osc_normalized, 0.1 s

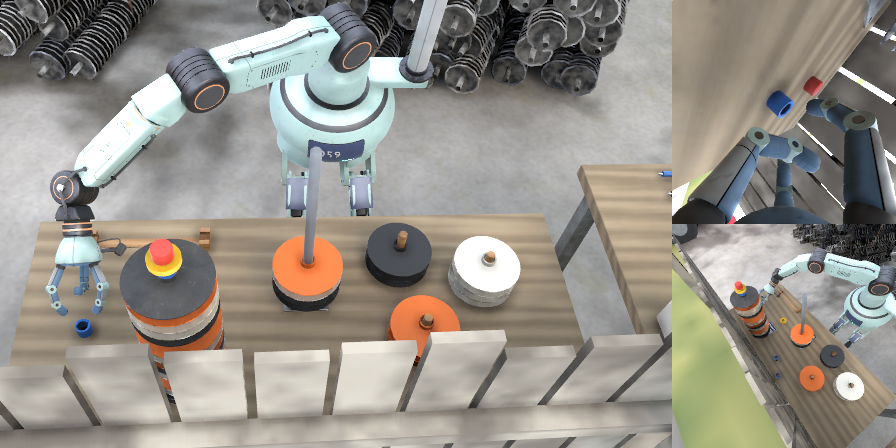R 485 -574 45, 79 3 -61, 61 1 79, 53, tips 0 28 102, 32 19 147, -32 19 147. Base. Camera 1224 -177 1335, -59 10 -80, 7 99 7

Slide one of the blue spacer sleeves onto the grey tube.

[0.016, -0.001, -0.025, 0.002, -0.007, -0.006, 0.25, 0.000, 0.000, 0.000, 0.000, 0.000, 0.000, 0.000, 0.000, 0.000, 0.000, 0.000, 0.000]
